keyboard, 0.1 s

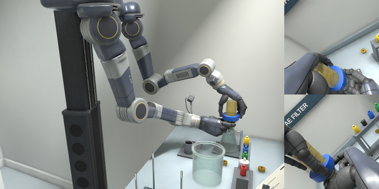R 379 413 929, 91 18 39, 39 0 -92, 21, tips 14 22 124, 15 71 125, 6 45 63, -10 43 56, -22 41 51. L 382 373 928, -1 100 0, -96 0 26, 64, tips 15 -9 125, 21 -87 126, 4 -88 126, -12 -83 122, -27 -84 109. Base. Camera 555, -1 28 96, 100 4 0

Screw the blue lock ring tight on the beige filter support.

R> x15 L> e11 x15
